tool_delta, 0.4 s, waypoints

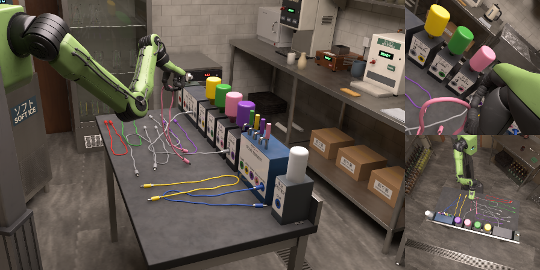R -93 523 1510, -1 100 -6, 92 3 39, 0, tips 18 37 107, 19 52 108, 7 44 66, -10 42 59. Base. Camera 845, 2 42 91, 100 -4 0

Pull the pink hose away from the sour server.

R506437568507504494501t500504498i501496498m500500501r500500501 B500500500
